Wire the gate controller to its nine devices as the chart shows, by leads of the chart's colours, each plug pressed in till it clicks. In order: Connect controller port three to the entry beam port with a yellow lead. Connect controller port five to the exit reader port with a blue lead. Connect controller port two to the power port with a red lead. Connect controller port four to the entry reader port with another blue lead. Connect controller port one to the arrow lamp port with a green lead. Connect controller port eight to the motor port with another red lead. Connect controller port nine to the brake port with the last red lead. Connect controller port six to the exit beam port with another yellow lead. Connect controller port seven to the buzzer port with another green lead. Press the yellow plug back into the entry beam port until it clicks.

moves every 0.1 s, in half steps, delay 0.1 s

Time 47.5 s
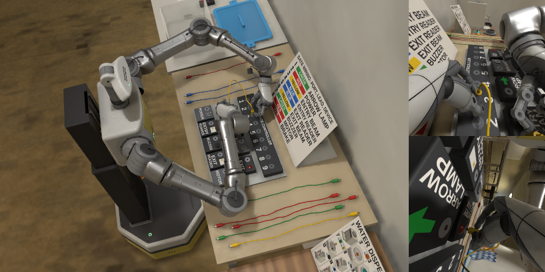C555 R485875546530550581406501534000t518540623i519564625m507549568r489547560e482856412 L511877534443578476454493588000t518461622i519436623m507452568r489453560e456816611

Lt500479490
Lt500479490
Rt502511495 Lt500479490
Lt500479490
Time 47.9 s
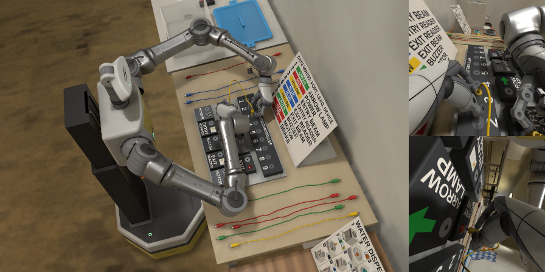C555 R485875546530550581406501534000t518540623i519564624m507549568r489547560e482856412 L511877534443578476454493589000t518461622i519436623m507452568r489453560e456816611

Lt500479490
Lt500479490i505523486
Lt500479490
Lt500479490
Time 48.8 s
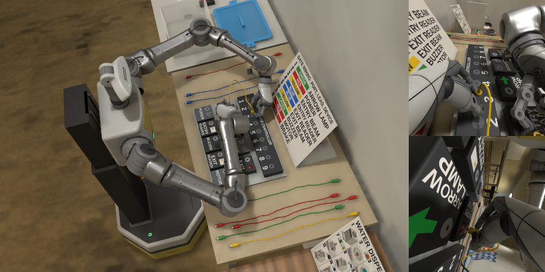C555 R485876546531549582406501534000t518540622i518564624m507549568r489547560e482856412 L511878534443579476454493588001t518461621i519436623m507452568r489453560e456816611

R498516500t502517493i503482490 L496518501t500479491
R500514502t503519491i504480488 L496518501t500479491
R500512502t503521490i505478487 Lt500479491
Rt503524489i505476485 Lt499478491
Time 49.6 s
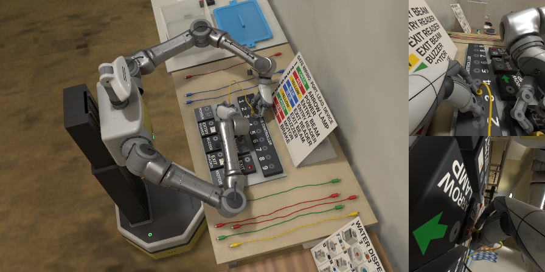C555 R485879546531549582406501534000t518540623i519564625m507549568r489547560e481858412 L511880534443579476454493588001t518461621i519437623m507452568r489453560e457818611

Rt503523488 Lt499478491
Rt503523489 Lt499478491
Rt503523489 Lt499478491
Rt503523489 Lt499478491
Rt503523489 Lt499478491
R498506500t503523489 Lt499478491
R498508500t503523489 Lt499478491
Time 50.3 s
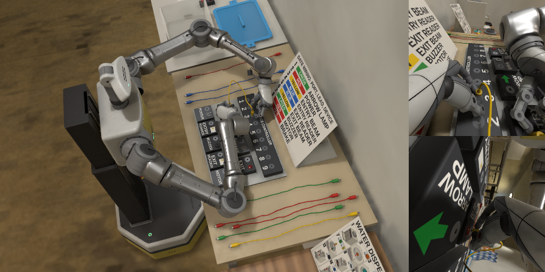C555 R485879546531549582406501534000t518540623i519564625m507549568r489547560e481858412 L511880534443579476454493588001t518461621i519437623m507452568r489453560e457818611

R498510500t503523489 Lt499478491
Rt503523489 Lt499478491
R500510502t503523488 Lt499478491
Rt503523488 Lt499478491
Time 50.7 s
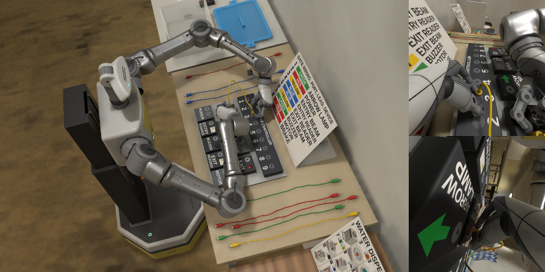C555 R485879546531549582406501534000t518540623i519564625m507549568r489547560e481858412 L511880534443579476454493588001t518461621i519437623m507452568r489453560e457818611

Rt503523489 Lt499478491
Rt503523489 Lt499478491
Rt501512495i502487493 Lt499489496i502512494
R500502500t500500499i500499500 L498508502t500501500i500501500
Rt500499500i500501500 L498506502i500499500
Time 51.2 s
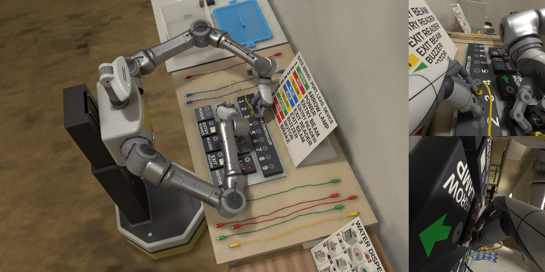C555 R485879546531549582406501534000t518540623i519564625m507549568r489547560e481858412 L511880534443579476454493588001t518461621i519437623m507452568r489453560e457818611

R498498502 L497502503t500501500
R498496502t500498500i500501500 L496498501t500501500i500499500
R496494501t500498500i500502500 L496494501i500499500
Rt499495500i499506500m500500501 Lt499505500i499496500m500500501r500500501
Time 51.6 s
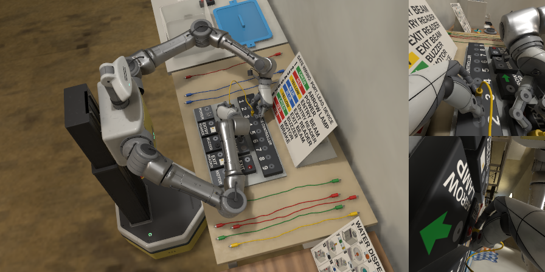C555 R485879546530550581406501534003t518538622i519566625m507549568r489547560e481858412 L511880534443578476454493588004t518463621i518434623m507452568r489453560e457818611

Rt499492500i499508499m500499505r500498505 L496496499t499509501i499491500m500501506r500502505
R496488491t498490500i498508499m500499506 L507484504i499491500
R489468477i499504499m500500506r500499506e501476478 L526462510t499506500i499495500m500500507r500501506
R484446463m500500506r500499506 L541436518m500500506r500501506
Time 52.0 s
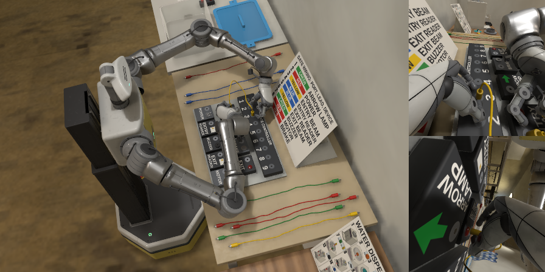C555 R484876544531550581406501535016t516529622i517574624m507548574r489545565e481856410 L513877536443578476454493588016t516471622i517425623m507453574r489455565e457816610

R479430456m500499505r500499505 L547418521i500501500m500500505r500501505e519470461
R478422460498500502500m500499505r500498504 L542406524501502494500t500501500m500500504r500501504e514458466
R478420470490502506500r500499502 L530402521506502483500e504446484
R481420485482506508500 L518406519508504475500e490440500
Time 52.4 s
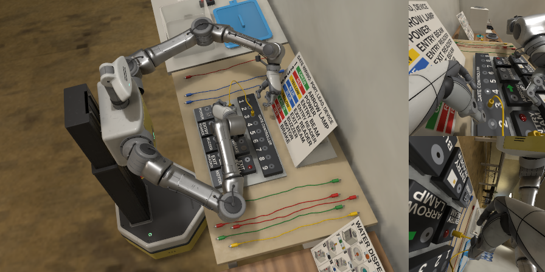C555 R480861536530552580406501535017t516527622i517574623m507547580r489543571e482845403 L523859540447582478454494589017t516473622i517425623m507453580r489456571e459807606

R484422496473510512500 L509410516509504471500
R487426505468512515500 L501416523509504471500
R485428511469512520500 L497422532506504473500
R481428518474514523500 L490434545506506473500
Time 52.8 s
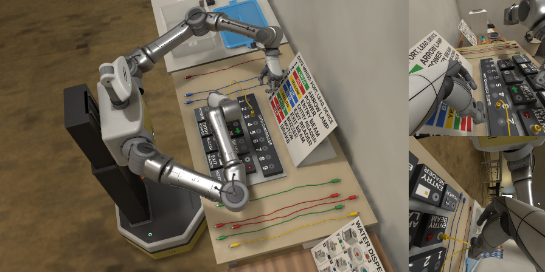C555 R477846535530570564410499543017t516527622i517574623m507547580r489543571e488827409 L525841545464592484456498590018t516473622i517425623m507453580r489456571e454795610

R476432523478514526500 L482450560508506473500e459466544
R469444530477516528500 L476468570509504471500e450474556
R457456535479516528500 L473484576508504473500e443486561
R451470542479518528500 L472496580508504473500e443498561
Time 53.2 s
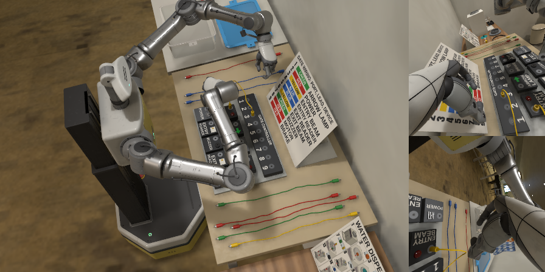C555 R471835540521585549416490554017t516527622i517574623m507547580r489543571e492814420 L522834559483598491459501591018t516473622i517425623m507453580r489456571e443789622

R449484544479518528500 L474504580508504473500e442504559
R449498546479516528500e512470566 L476510579508504473500e440508556
R447506543479516528500 L478512577508506473500e441510550
R449514542482516527500 L487510577508506473500e447512543
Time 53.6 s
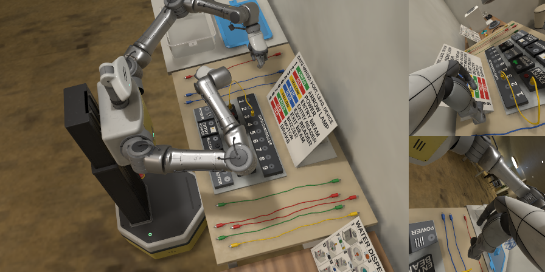C555 R461834548510593535425484564017t516527622i517574623m507547580r489543571e494808431 L518836574500600496462504592018t516473622i517425623m507453580r489456571e432790632

R450522540482516527500 L499508576508504473500e457518535
R454528539482518527500 L523504563508504473500e477516519
R459538536479518528500 L548502544509504471500e506514501
R465546529481516529500 L563510522509504471500
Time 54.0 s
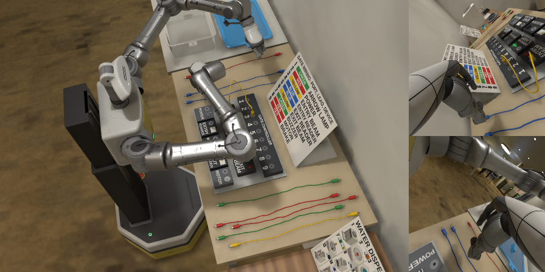C555 R451840557494598520438481576017t516527622i517574623m507547580r489543571e495805444 L521838589520598501466506594018t516473622i517425623m507453580r489456571e423792640

R470550524481516529500 L566526509509504471500
R475556521482518527500 L559546503509504471500
R477560521480518526500 L547560502509504471500
R479562520480518526500 L536568502509504471500
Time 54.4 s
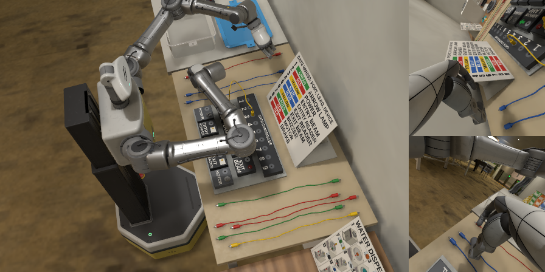C555 R445851562476597507452481586017t516527622i517574623m507547580r489543571e496811453 L535844592539592506470507595018t516473622i517425623m507453580r489456571e426797639

R480564516480518526500 L531574501509504471500e505544505
R482564514482516527500 L527578498509504471500e507546504
R482564514481516529500 L527580498509504469500e510550502
R483566512479518528500e496548520 L525580498507504469500e508552502
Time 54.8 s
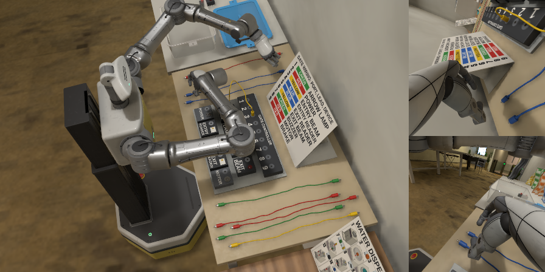C555 R440864565457590497465487593017t516527622i517574623m507547580r489543571e496820459 L543860593557582509475506596018t516473622i517425623m507453580r489456571e427806640

R481566512480518526500e494548519 L526580496507504471500
R479564510483516523500e493550515 L524578493508506473500
R478562505485514519500e493546513 L525576489508504475500
R479554501491510514500 L523568487504502480500
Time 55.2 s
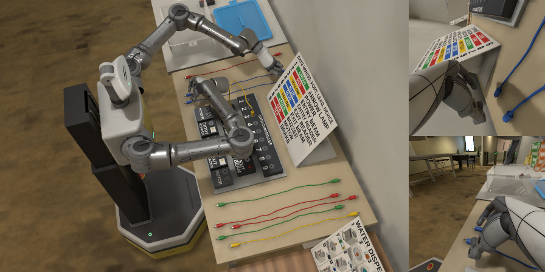C555 R435879568439578490480496598017t516527622i517574623m507547580r489543571e494832464 L550877593573567512479506598018t516473622i517425623m507453580r489456571e430818640

R482544498 L520552486
R486526497 L513530489
L504512491
hold
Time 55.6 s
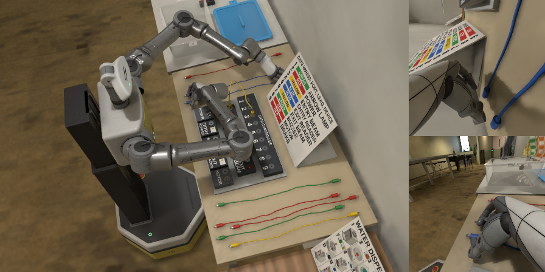C555 R432886568436576490482498598017t516527622i517574623m507547580r489543571e493836464 L554885592576564512480506598018t516473622i517425623m507453580r489456571e432824638

hold
hold
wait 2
R499498496 L496498491
hold
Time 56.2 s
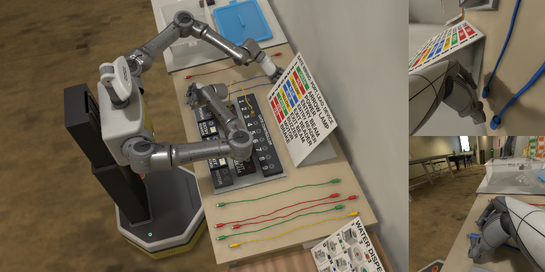C555 R432886568436576490482498598017t516527622i517574623m507547580r489543571e493836464 L554885592576564512480506598018t516473622i517425623m507453580r489456571e433825637

R499498496 L495498493
hold
hold
R497514497t500501500i500499500 L497512495500502500500i500501500
R497526497t501505500i501496500 L497524495t501496500i501504500
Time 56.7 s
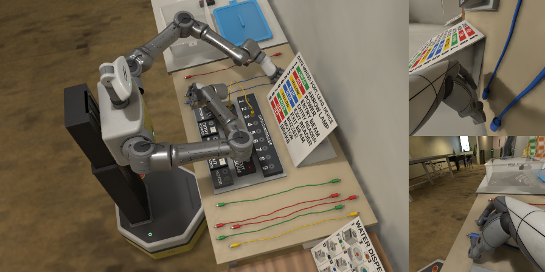C555 R432886568436576490482497598017t516527622i517574623m507547580r489543571e493837464 L554885591576564511480506598018t516473622i517425623m507453580r489456571e433825637

R497526497i501495500 L497524495i501505500
R498514498t501505500i501495500 L495516495t501496500
R498506498t501505500i500495500 Lt501496500i500505500
Rt501505500i500495500 Lt501496500i500504500
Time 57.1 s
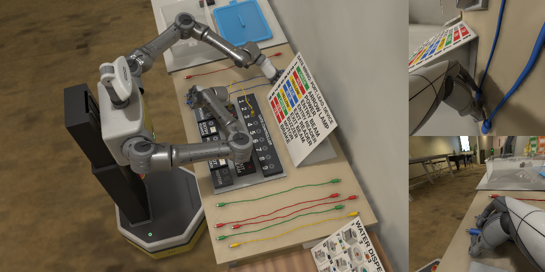C555 R432891567436576490482498598010t517532622i518570624m507547580r489543571e493839464 L554890591576564511481506598012t516470622i518430623m507453580r489456571e434827637

Rt501505500i500495500 Li500505500
Rt501505500i501495500 Lt501496500i501505500
Rt500502500i500495500 Li501505500
Rt500507498i501493497m500500499r500500499 Lt501496500i501505500
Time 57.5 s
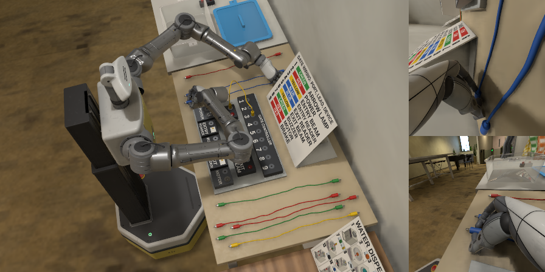C555 R432891567436576490482498598003t517537622i518565624m507547580r489543571e493839464 L554890591576564511481506598005t517465622i519435624m507453580r489456571e434827637

Rt501514494i502487492m500500496r500500497 Lt500497499i500504498
Rt501517493i503484491 Lt501488496i502512493m500500497r500500498
Rt501511496i502490495m500500497r500500497 Lt502480492i504520488r500500497
Rt501510496i502492496m500500497r500500497 Lt502478490i504521487m500500496r500500497
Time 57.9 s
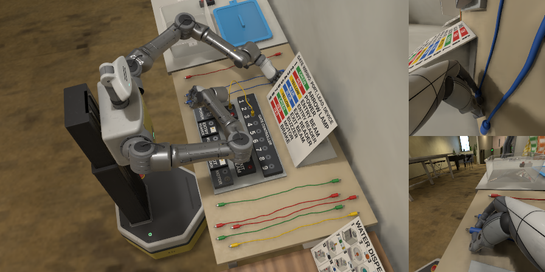C555 R432891567436576490482498598001t518538622i519563623m507547577r489543569e493839464 L554890591576564511481506598002t517464622i519438623m507453580r489456571e434827637

Rt501510496m500500497r500500497 L497498495t502477491m500500497r500500497
Rt501510497m500500497r500500497e501490504 Lt502477490i504521488m500500497r500500497
R497498497t501510497i501491496m500500497r500501497e505458513 Lt502477491m500500497r500500497
Rt501509497m500500497r500501497e505432522 Lt502478490m500500497r500499497
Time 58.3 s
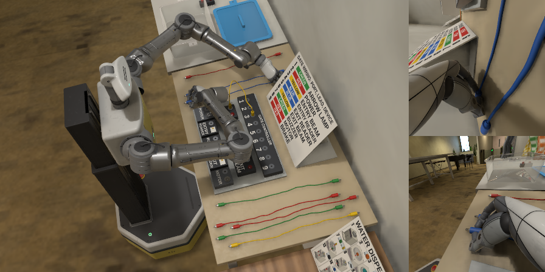C555 R432891567436576490482497598001t518538622i520563623m507547573r489544565e493835465 L554890591576564511481506598001t518463622i520438623m507452575r489456566e434827637

R498498498e504416528 Lt502477490m500500497r500499497
Rt501510497m500500497r500501498e499420533 Lt503477490m500500497r500499497
Re495432532 Lt503477490m500500497r500499497
Rt501511496i502490495m500501498r500501498e493446531 Lt503477490m500500497
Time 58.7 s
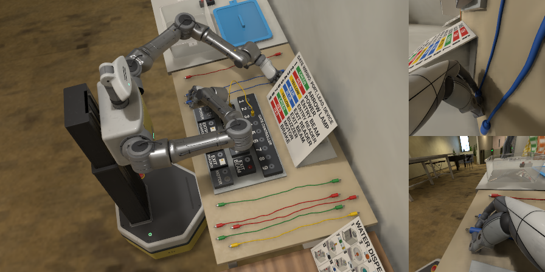C555 R432891567436576490482497598001t518538622i519563623m507547570r489545562e494822470 L554890591576564511481506598001t518463622i520438623m507452571r489455563e434827637

Rt501510496i502491496r500501499e494466517 Lt503477490m500499497r500499498
Rt501510496m500501499 Lt503477490r500499499
Rt501509497i501491496 Lt503477490
Rt501509497 Lt503477490
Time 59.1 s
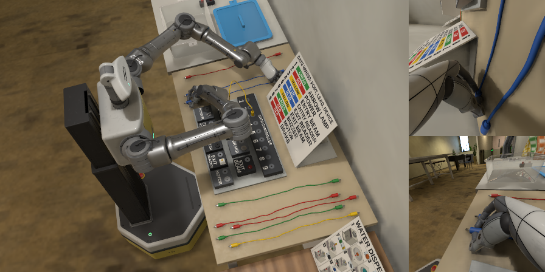C555 R432891567436576490482497598001t518539622i520564623m507548568r489546560e493813474 L554890591576564511481506598001t518463622i520438623m507451568r489454560e434827637

Lt503477490
R500490500 L495490497t503477490
R505464507 L488464499t503477490
R511434515502498498500 L478434505t503477489
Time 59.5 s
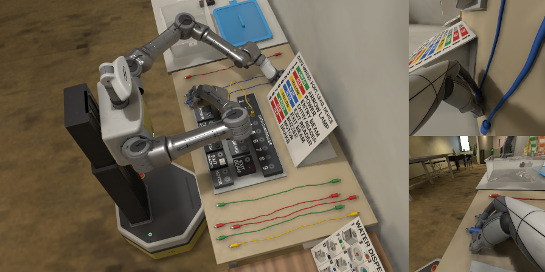C555 R432890567436576490482497598001t518539622i519564623m507549568r489546560e493813474 L553890591576564511481506598001t518463622i520438623m507451568r489454560e433827637

R517410524508494494500e498470498 L466412513499500506500t503477489
R522400530512488491500e498474500 L460404515497498514500t503477489
R526394522518484486500e500478492 L462396506493498521500t503477490
R528392511522480483500t501510496e502482482 L468394497492498527500t503477490
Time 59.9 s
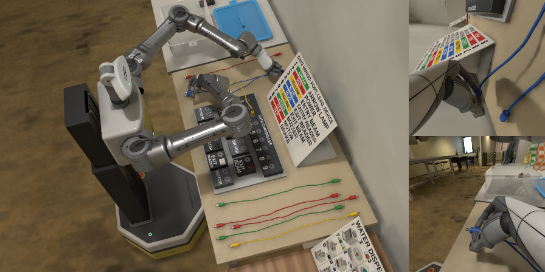C555 R436874573440579491477494597001t518539622i519564623m507549568r489546560e492806473 L548874595573567511480506598001t518463622i520438623m507451567r489454560e427816641

R530388505525480481500t501510496e501476478 L470390489491498529500t503477490
R528388502524480483500t501512495i502488494e500478482 L470388489491498531500t503477490
R527388500524478483500t502515494i503486492e499480485 L470388489491496531500t503477489
R530392495524478483500t502517493i503484491 L470390487491496531500t503477489
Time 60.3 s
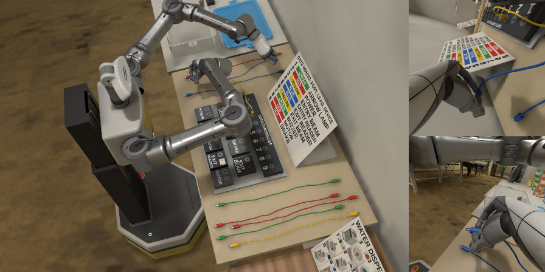C555 R444849575453588499461480590001t518539622i519563623m507549568r489546560e492798468 L540850594557582507476508597001t518462622i520438623m507451567r489454560e425801641

R532398477525478481500t502519492i504482490 L467396474491496531500t503477490
R533410452525480481500t502522491i504480489 L467404458491498529500t503477490e518450473
R530434423524478483500t502522490e510500428 L468422433491498529500t503477490e526452467
R527460399524478483500t502522490i504479488e511514408 L471444411491498529500t503477489e536460461
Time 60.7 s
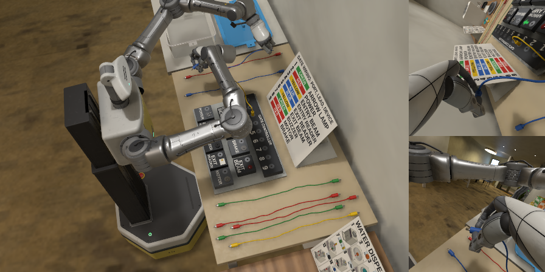C555 R450831571464593508446473580000t518539621i519563623m507549568r489546560e493796462 L534833590542591503472509596001t518462622i520438623m507451567r489454560e426794638

R523482388524478483500t502522490i504479488e509528397 L476468398491496531500t503478489e542474458
R522492384522478483500t502522490e504536392 L479484395491496531500t503478490e545482457
R520496386522478483500t502522490e498538393 L481492395489496528500t503477490e549486454
R520500386522478483500t503522490e491540393 L479494395490496526500t503477490e546488453
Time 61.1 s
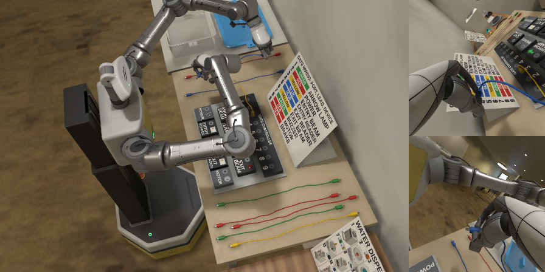C555 R457825547476595522429467563000t518540622i519563623m507549568r489546560e494801434 L527825567519598498468509594001t518462622i520438623m507451567r489454560e434785629

R518500383522478483500t502522490e483542394 L479494395492498527500t503477490e546490449
R518500383522478483500t502522490e477542394 L479496393491498529500t503477489e547494445
R520498384522478483500t502522490 L479496393491496529500t503477489e548496443
R520500386522478483500t502522490 L481496395490496526500t503477489e546498443
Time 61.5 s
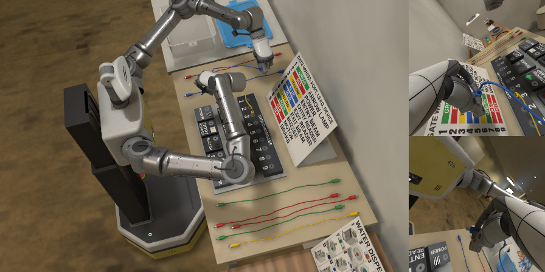C555 R461824527484592535418468547000t518539622i519563623m507549568r489546560e490807417 L523825548502600492464508593001t518462622i520438623m507451567r489454560e441783621

R520500386520478482500t502522490 L480496397490498526500t503477489e544500440
R519502388520478482500t502522490 L478502399490498526500t503477489e545504438
R519508389522478483500t502522490 L479514401492496527500t503477489e542514440
R518526393522478483500t502522490 L481536412491496529500t503477489e543528444
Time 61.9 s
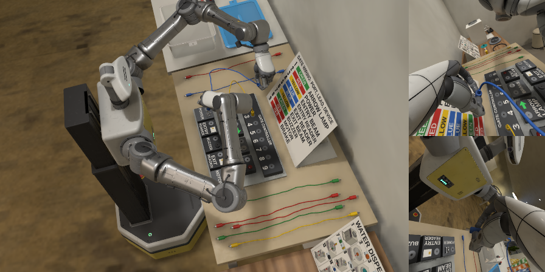C555 R466824504490587548408473529000t518539622i519563623m507549568r489546560e481813395 L519825526482597486461506592001t518462622i520438623m507451567r489454560e450782609

R517554409522478483500t502522490 L487564431489496528500t503477489e540546458
R513580433520478482500t502522490 L494586455490496526500t503477489e537564472
R506602464520478482500t502522490 L498600481490496526500t503477490e533578483
R501612486520478482500t502522490 L500606498490496526500t503477490e527586488
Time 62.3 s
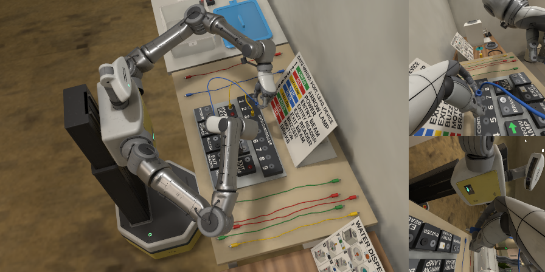C555 R470833485493578562402483511000t518539622i519563623m507549568r489546560e468822379 L516837510463591480458503590001t518462622i520438623m507451567r489454560e458790600

R497616495522480483500t502522490 L501610504490496526500t503477489e523590487
R497612497520482482500t502522490 L499606504490496524500t504477489i504521488e520588486
R495604497516486485500t502522490 L500596502494498519500t504477489e514578483
R496588499510490490500t502522490 L499584504495498511500t503477489e512564484
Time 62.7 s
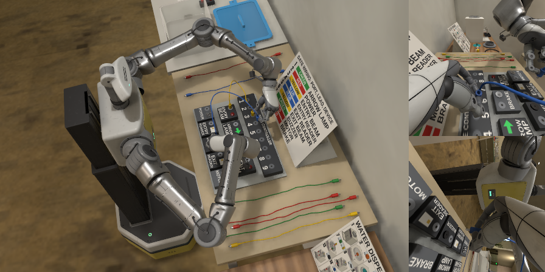C555 R471860483492566574400496493000t518539622i519563623m507549568r489546560e461841375 L516861510446579472454500589001t518462622i519438623m507451567r489454560e463811597

R496566501t502522490 L497564503t503477489e507546489
R497542503t502522490 L497542503t503477489e504530493
R498520502t502522490 L496518501t503477489e506518493
Rt503521491i504480489 Lt503477489
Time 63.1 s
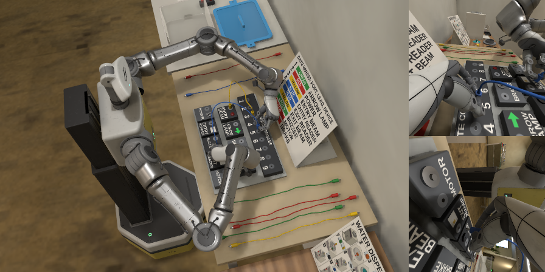C555 R471872483491564577401499489000t518539622i519563623m507549568r489546560e459846375 L516873510443577470454500589001t518462622i519438623m507451567r489454560e464817596

Rt502516494i503485493m500500499r500501499 Lt503477489
R498496502t501510496i502490496 Lt503477489
Rt501509497i501491496 L498498502t503477489
Lt503477489
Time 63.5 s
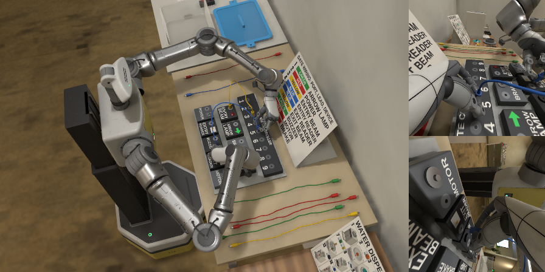C555 R471872483492564576401500490001t518539622i520564623m507549567r489547560e459847375 L516874510443577471454500589001t518462622i519438623m507451567r489454560e464818596

R497498503m500500501 L499498504t503477489
R497498505 L499498506t503477489
Lt503477489
L497498503t503477489
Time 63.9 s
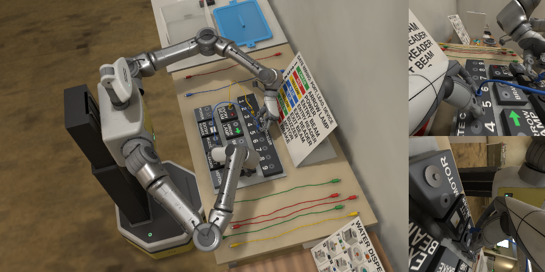C555 R471873483492564576401500490001t518539622i519564623m507549567r489547560e459847376 L516874510443577471454500589001t518462622i519438623m507451567r489454560e464818596

Lt503477489
Lt503477489
R498500502 L498498502502500502500t503477489
R500506500505500503500 L498502500505500503500t503477489
R501512496509500506500 L500508500507500504500t503477489
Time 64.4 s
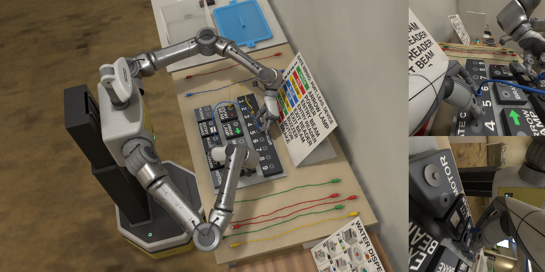C555 R471873483492564576401499490001t518539622i519564623m507549568r489547560e459848376 L516874510443577471454499589001t518462622i519438623m507451567r489454560e464818595

R501514496507500506500 L500510500t503477489
R498512502 L498510502t503477489
R497510503 L496510501t503477489
R495508503 L496508501t503477489
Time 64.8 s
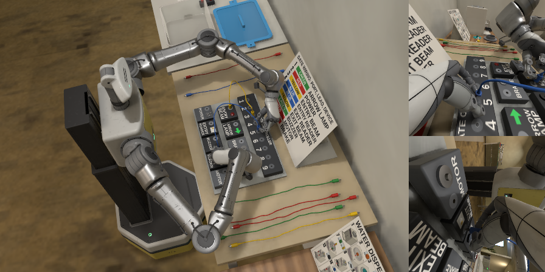C555 R471876483490560579401497490001t518539622i519564623m507549568r489547560e458851375 L516876510442577473454496589001t518462622i519438623m507451567r489454560e465819594

R498504502 L496506501t503477489
Lt503477489
Rt501513495i502488494r500500501 Lt503477489
R498500502t502515494i503486493 Lt503477489
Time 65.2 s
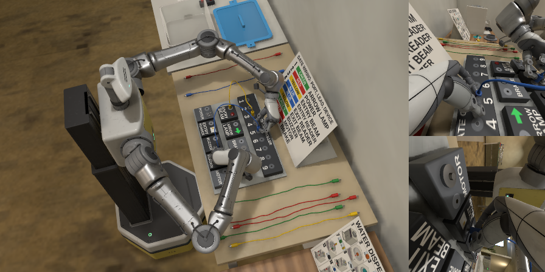C555 R471876483490560579401497490001t518539622i519564623m507549568r489547560e458851375 L516877510442577473454496589001t518462622i519438623m507451567r489454560e465819594

Rt502518492i503483491 Lt503477489
Rt502520491i504481489 Lt503477489
R498506502t503522490i505479488 L498506502t503477489
R498512502t503522490 L498512502t503477489
